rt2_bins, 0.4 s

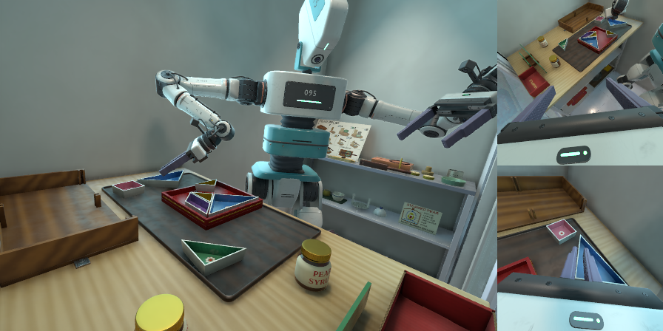R 244 -525 69, -3 -79 -62, -99 -4 9, 15. L 501 200 281, 6 -74 -67, -100 -6 -2, 128. Camera 1070 -329 321, -96 12 -25, 10 99 9

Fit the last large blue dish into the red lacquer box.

0 129 128 107 128 128 128 224 128 128 128 128 128 128 0
